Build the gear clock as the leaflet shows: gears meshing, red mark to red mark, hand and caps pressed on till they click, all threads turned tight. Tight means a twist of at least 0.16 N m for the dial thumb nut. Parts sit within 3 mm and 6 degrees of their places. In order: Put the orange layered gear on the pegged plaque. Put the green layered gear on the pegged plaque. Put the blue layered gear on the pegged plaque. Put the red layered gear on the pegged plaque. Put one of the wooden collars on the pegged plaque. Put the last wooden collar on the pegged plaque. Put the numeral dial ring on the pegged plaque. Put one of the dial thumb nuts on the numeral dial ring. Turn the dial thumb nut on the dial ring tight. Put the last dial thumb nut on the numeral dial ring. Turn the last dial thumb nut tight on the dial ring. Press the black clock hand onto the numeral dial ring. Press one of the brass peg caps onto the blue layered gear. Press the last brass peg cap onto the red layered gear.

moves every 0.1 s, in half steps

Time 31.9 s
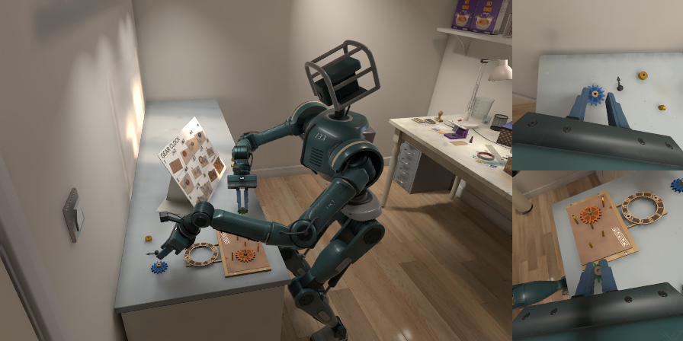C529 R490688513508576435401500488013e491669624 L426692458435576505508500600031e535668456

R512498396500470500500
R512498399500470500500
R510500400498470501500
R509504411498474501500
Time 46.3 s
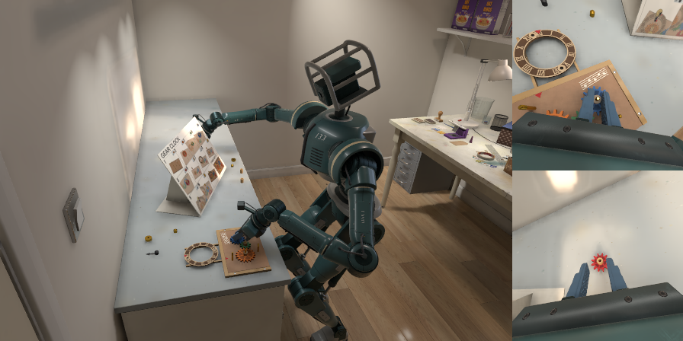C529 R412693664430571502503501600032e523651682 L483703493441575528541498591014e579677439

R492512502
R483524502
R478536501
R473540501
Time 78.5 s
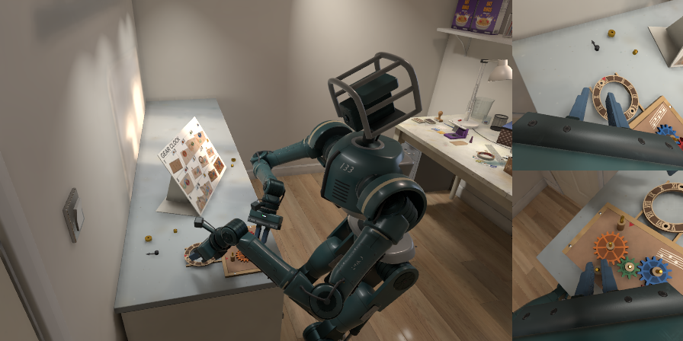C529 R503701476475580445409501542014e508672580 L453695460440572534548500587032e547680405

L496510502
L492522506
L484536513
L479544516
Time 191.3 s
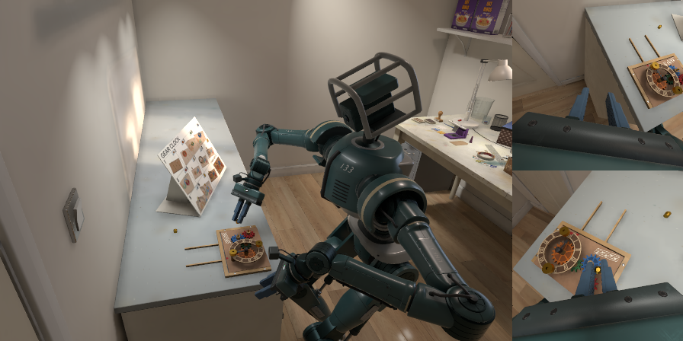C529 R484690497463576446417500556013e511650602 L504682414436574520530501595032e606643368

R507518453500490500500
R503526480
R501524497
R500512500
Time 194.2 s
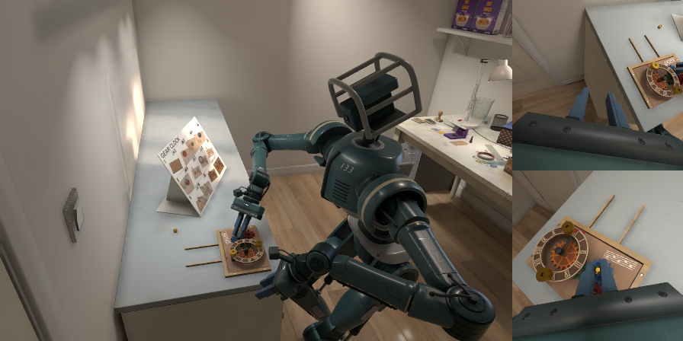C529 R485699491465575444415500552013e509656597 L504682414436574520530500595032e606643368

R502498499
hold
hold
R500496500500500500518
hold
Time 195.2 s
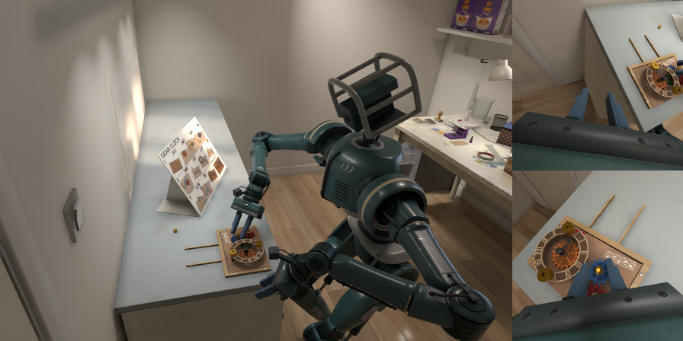C529 R485699491465576444415500552031e509655596 L504682414436574520530500595032e606643368

R506482506
R507464512
R508446519
R499448519502506499500
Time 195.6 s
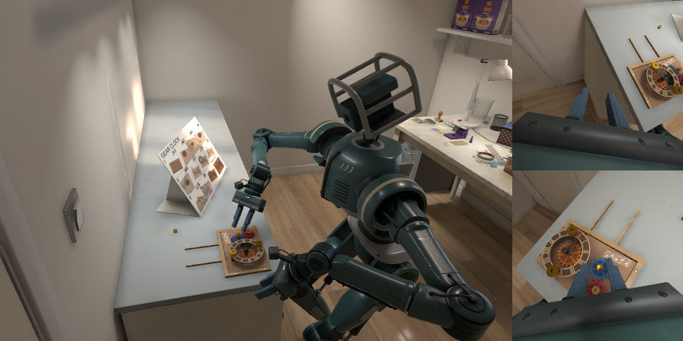C529 R486691493465575444415500552031e510652599 L504682414436574520530500595032e606643368

R481470515502512499500
R455490513501520497500
R434504513501528497500e491496487
R425508513502534499500e486498478
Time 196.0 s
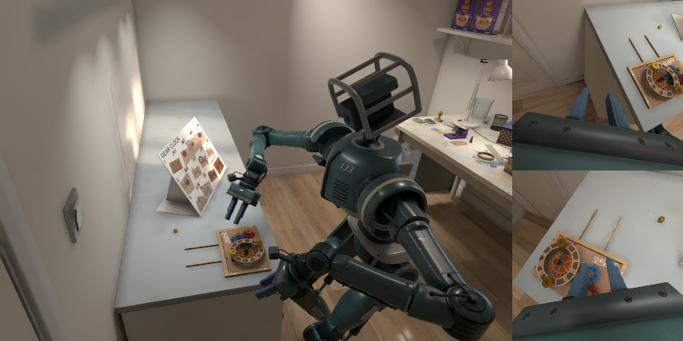C529 R477687497459577451424501565031e508649598 L504682414436574520530500595032e606643368

R422510515502536499500e486502478
R422510515502536499500
R422510515502534499500
R423510516502534499500
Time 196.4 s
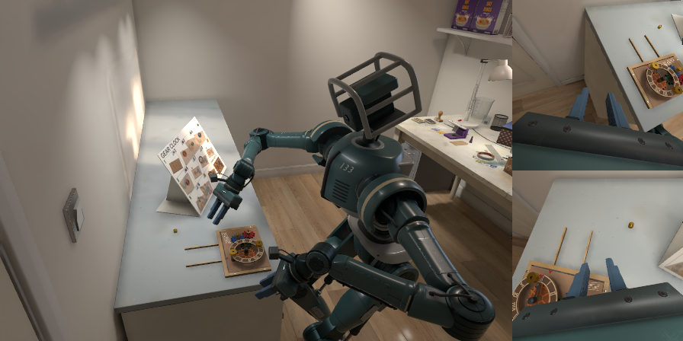C529 R460690500449578464444501583031e505650593 L504682414436574520530500595032e606643368

R423510516502536499500
R424508515502536499500
R424508515502536499500
R424508515502534499500
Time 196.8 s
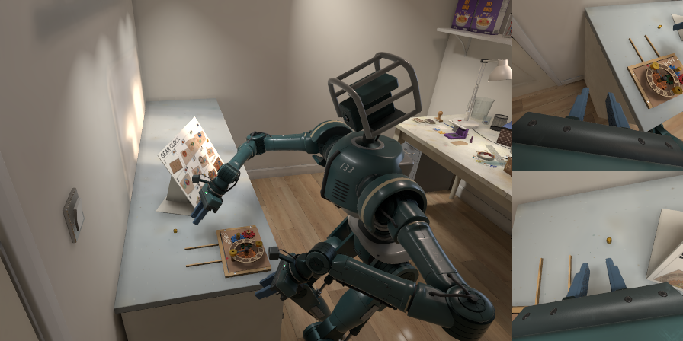C529 R443692503442579481469500595031e501652584 L504682414436574520530500595032e606643368

R429508515502532499500
R443504512503526501500e486492462
R461502507501518502500
R480502504500510500500
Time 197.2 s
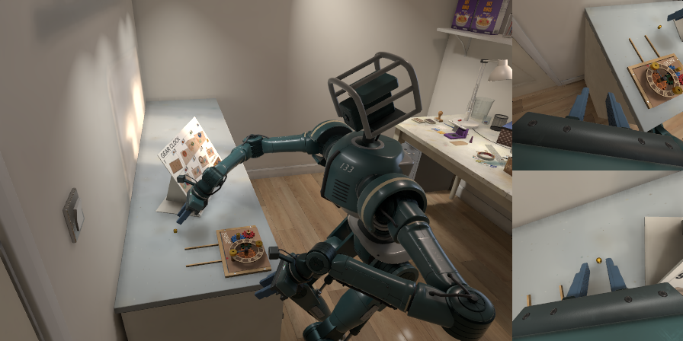C529 R430693506440580493488500599031e499651576 L504682414436574520530500595032e606643368

R494502501
hold
hold
R497510499
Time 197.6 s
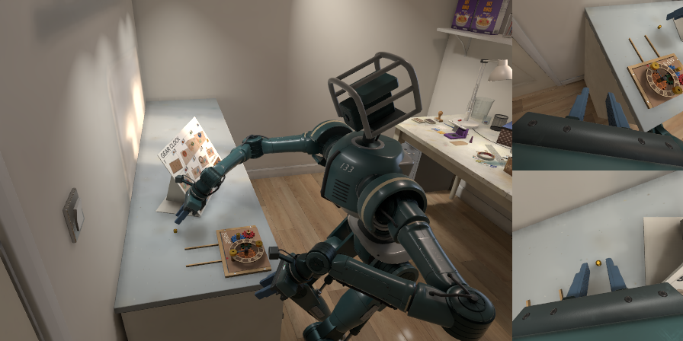C529 R429694506441580494490500599031e498651575 L504682414436574520530500595032e606643368

R494524497
R486542496
R479552495
R481544494
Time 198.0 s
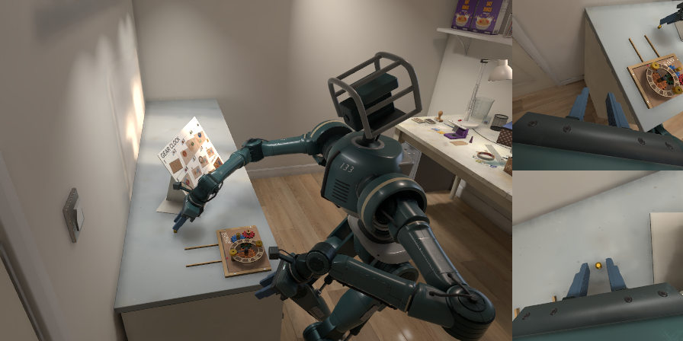C529 R426702505441580494490500599031e499654572 L504682414436574520530500595032e606643368

R487528498
R493512499
hold
hold
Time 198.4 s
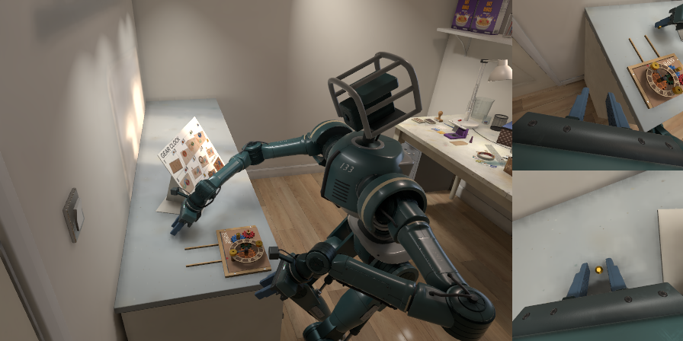C529 R424706504441580494489500599031e499656570 L504682414436574520530500595032e606643368

hold
R501500502500500500469
hold
hold
hold
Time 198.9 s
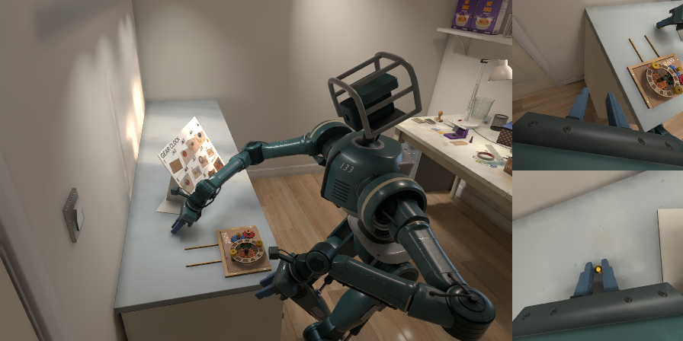C529 R424706505441580494489500599014e499656571 L504682414436574520530500595032e606643368

hold
hold
R499492498
R499480498
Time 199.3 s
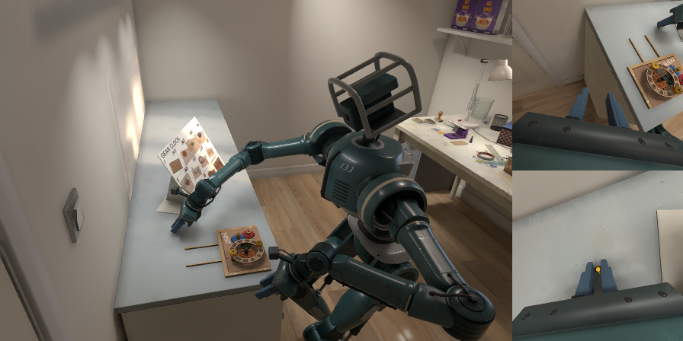C529 R424705505441580494489500599013e499656570 L504682414436574520530500595032e606643368

R504458498
R509434500500496500500
R526434498500488500500
R549458494500480500500
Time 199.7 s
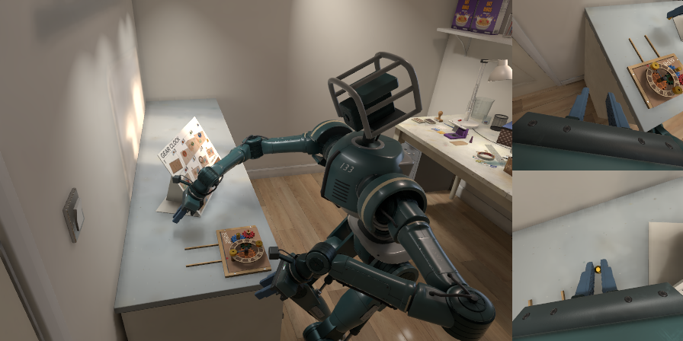C529 R429692504441580490483500599013e498651574 L504682414436574520530500595032e606643368

R566482492500472500500
R575494492499466498500
R580498489501464497500
R583500490501464497500e517494545
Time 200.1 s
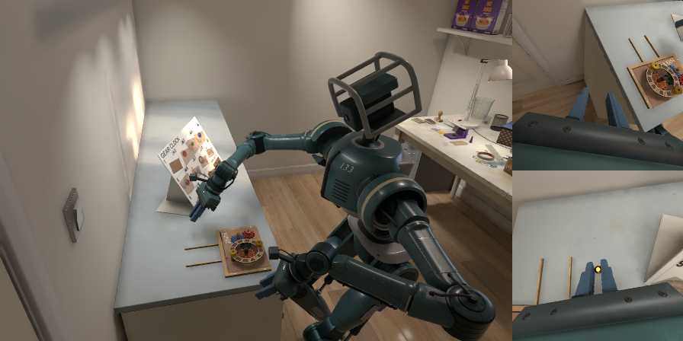C529 R446690502445580476459499591013e502651585 L504682414436574520530500595032e606643368

R583500490499464498500
R583500490499464498500
R583500490499464498500
R584500491499464498500
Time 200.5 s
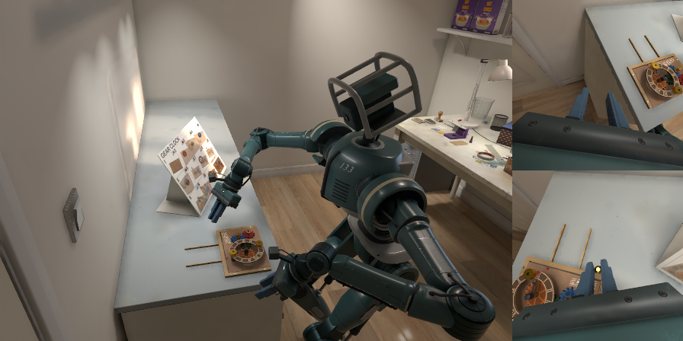C529 R464690500454580461435500576013e506650594 L504682414436574520530500595032e606643368

R584500491500464500500
R584498491500464500500
R584498491499464498500e514490522
R584498491501464497500
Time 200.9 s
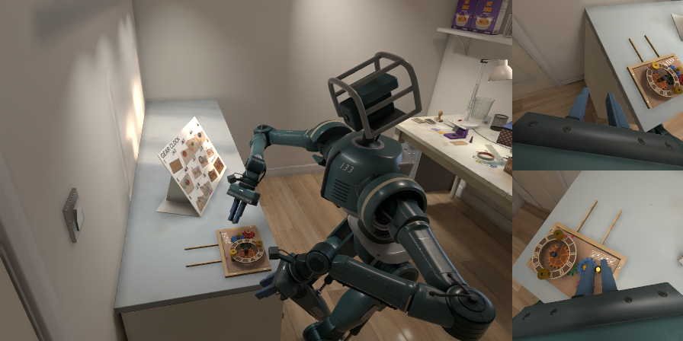C529 R483689499466580450417499556013e510649600 L504682414436574520530500595032e606643368

R573502493501468497500
R559510496499474498500
R539518497500484500500
R517526498500492500500
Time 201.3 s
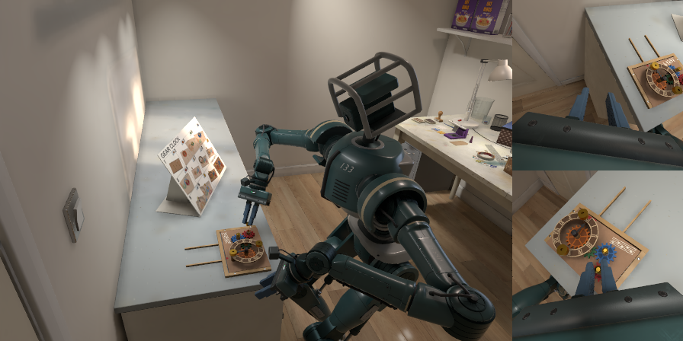C529 R494692498475580446409499541013e512650603 L504682414436574520530500595032e606643368

R505524497
R500512500
hold
hold
R500502500
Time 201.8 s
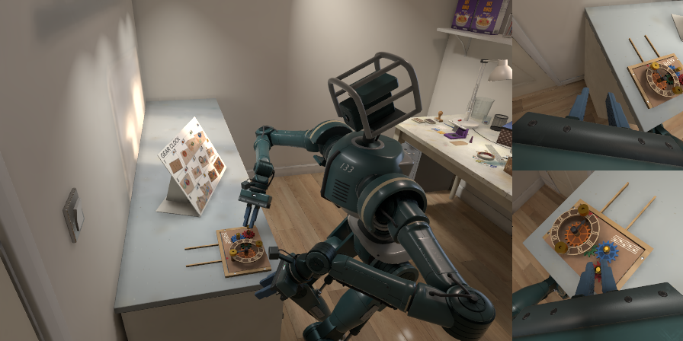C529 R494694498475580445409500541013e512651603 L504682414436574520530500595032e606643368

R501504502
R499508503
R499510503499500503500
R501510502
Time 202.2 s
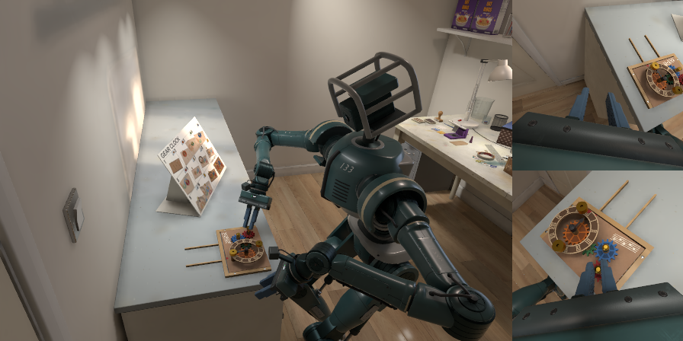C529 R494696498475580445409499541013e513652603 L504682414436574520530500595032e606643368

R500510500500500500500
R500512500
R500512500
hold
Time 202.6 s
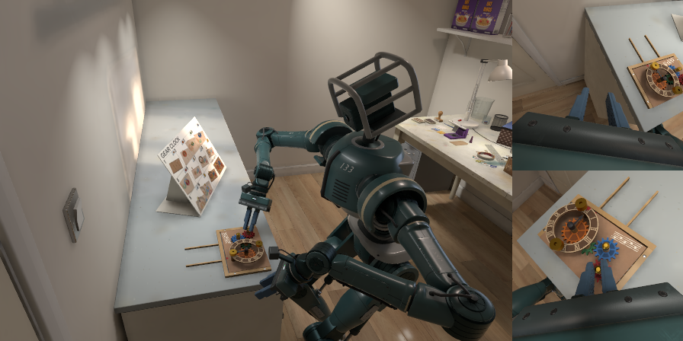C529 R494698498475580445409499541013e513653603 L504682414436574520530500595032e606643368

R500504500
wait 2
R500510500
R500516500
R500520500
R500524500
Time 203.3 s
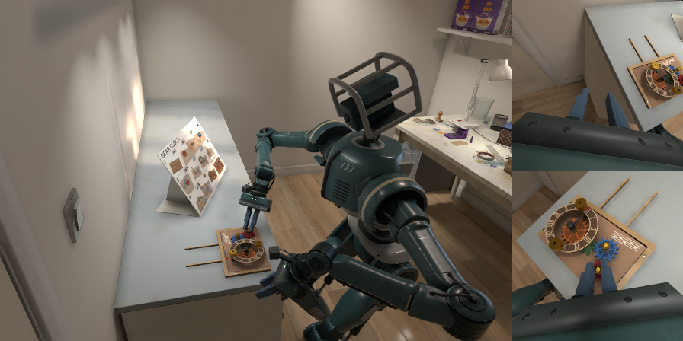C529 R494699498474579444409498541013e513654604 L504682414436574520530501595032e606643368

R500524500
R500522500
hold
R501520502
R501512502
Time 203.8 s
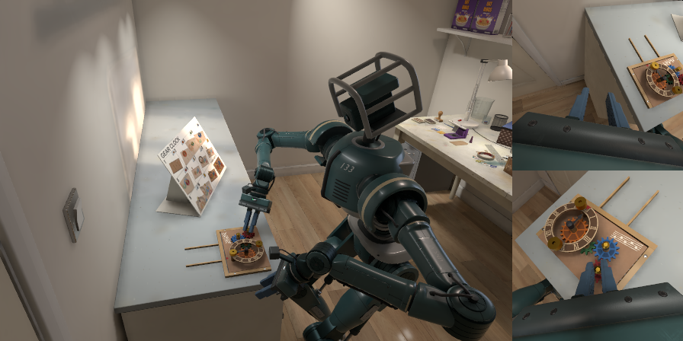C529 R494700498474579444409499541013e514654604 L505682414436574520530500595032e606643368

R501504502
R501500502
R500498500
hold
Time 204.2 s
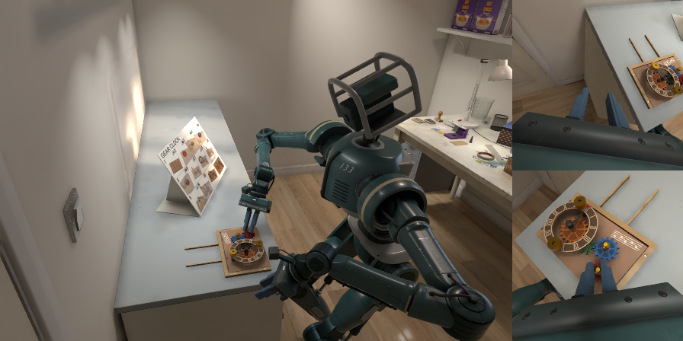C529 R494700498475580445409499541013e513654603 L504682414436574520530500595032e606643368

hold
R500498500500500500518
hold
hold
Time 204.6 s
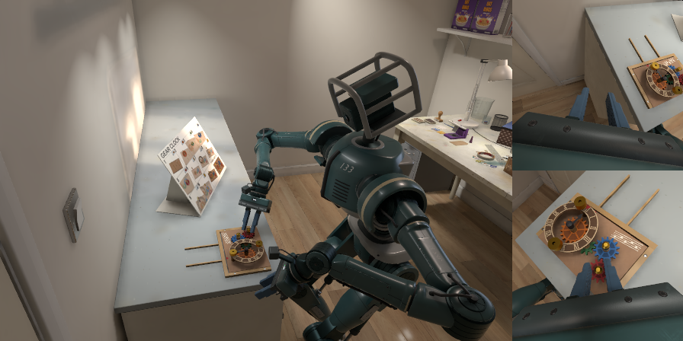C529 R494699498475580445409499541028e513654603 L504682414436574520530500595032e606643368

hold
R501498502
R502486504
R502472508e500478509
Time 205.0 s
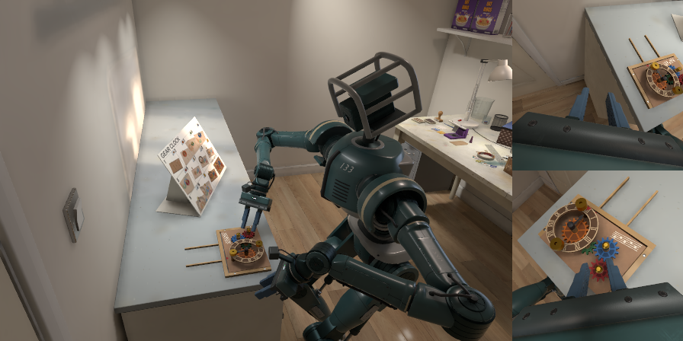C529 R495697498475580445409499541031e513653604 L504682414436574520530500595032e606643368

R507448517
R512426523
R512414527
R512410527
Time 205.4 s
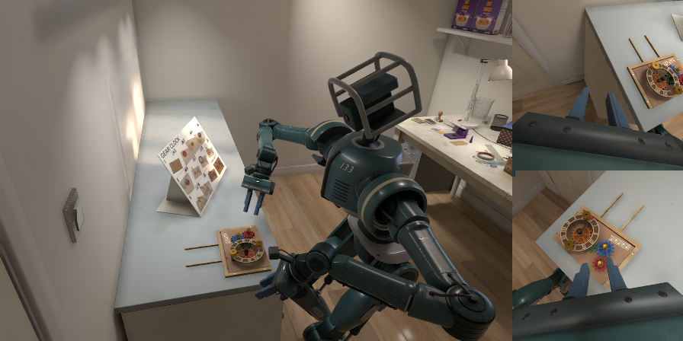C529 R497680504475580445409499541031e515645608 L504682414436574520530500595032e606643368

R511412526
R510420522
R507440517
R506464511
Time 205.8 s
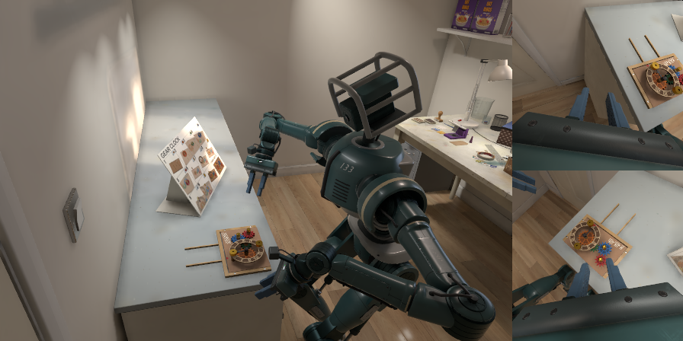C529 R499665509475580445409499541031e518638612 L504682414436574520530500595032e606643368

R502484504
hold
hold
R500500500
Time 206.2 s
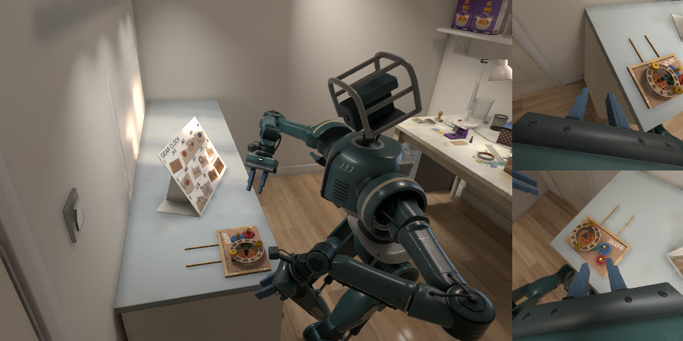C529 R499664509475580445409499540031e518637612 L504682414436574520530500595032e606643368

hold
hold
hold
hold
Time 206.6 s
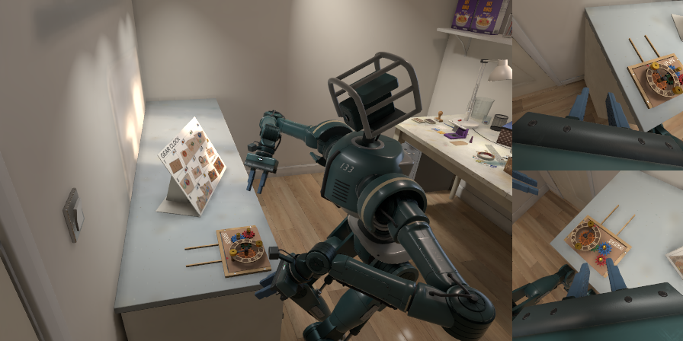C529 R499664509475580445409499540031e518637612 L504682414436574520530500595032e606643368

done
